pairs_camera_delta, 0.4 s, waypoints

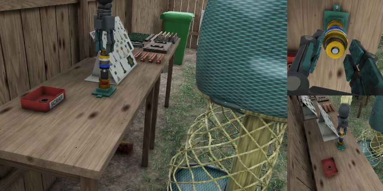R -181 -220 1179, -6 91 40, 91 22 -36, 46. Base. Camera 1304, 6 -91 -40

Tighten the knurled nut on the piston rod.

position x=+0 y=-10 z=-4 rotation rx=+0.0 ry=+0.1 rz=+0.1 grip=+52 | base forward=+0 left=+0 turn_left=+0.0
